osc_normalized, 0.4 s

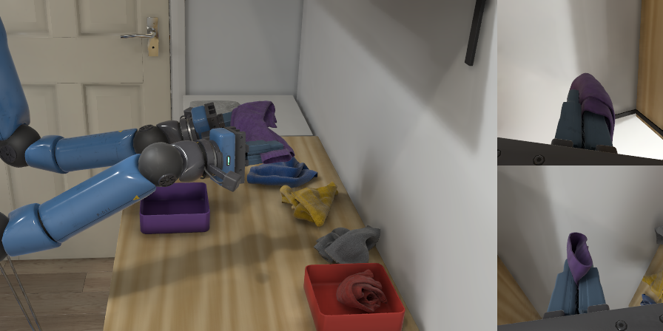R 677 -91 1121, 93 37 -6, -1 -13 -99, 7. L 659 85 1120, 97 0 26, -25 -30 92, 6. Base. Camera 501 -1135 1590, 11 90 -43, 99 -11 3

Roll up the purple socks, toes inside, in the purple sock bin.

[0.031, 0.098, -0.151, 0.328, 0.037, 0.025, 0.99, 0.000, 0.038, 0.057, -0.258, -0.009, -0.111, 0.91, 0.000, 0.000, 0.000]
